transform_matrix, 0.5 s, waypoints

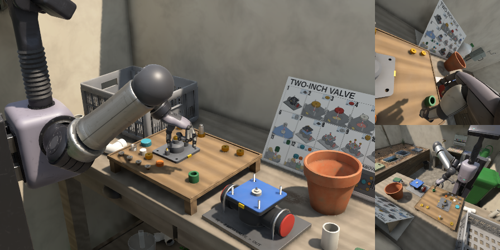R 410 -109 156, 0 -1 -100, 81 -59 0, 40, tips 13 4 105, 13 76 106, 5 36 62, -8 34 55. Base. Camera -179 -1133 768, 47 78 -42, 85 -53 -4
matrix: 0.590 0.807 -0.004 0.410 0.807 -0.590 -0.013 -0.109 -0.012 0.005 -1.000 0.156; gripper: 0.040; thumb: 0.013 0.004 0.105; index: 0.013 0.076 0.106; middle: 0.005 0.036 0.062; ring: -0.008 0.034 0.055
base: 0.000 0.000 0.000

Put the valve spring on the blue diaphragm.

matrix: 0.323 0.946 -0.004 0.368 0.946 -0.323 -0.005 0.044 -0.006 -0.002 -1.000 0.156; gripper: 0.032; thumb: 0.013 0.009 0.105; index: 0.013 0.068 0.106; middle: 0.005 0.037 0.062
base: 0.000 0.000 0.001
